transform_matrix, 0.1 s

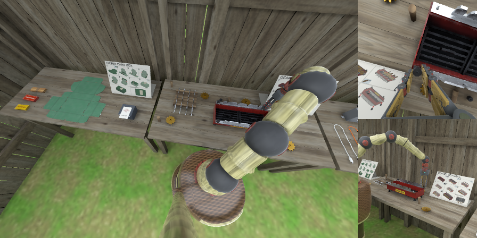R 428 -613 134, 0 0 -100, 1 100 0, 25. Base. Camera 42 170 923, 46 -8 -88, -18 -98 0
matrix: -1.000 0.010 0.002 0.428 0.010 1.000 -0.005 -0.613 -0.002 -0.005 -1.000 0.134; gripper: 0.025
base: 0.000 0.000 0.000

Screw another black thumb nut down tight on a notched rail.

matrix: -0.874 0.486 -0.002 0.427 0.486 0.874 -0.004 -0.612 0.000 -0.004 -1.000 0.135; gripper: 0.000
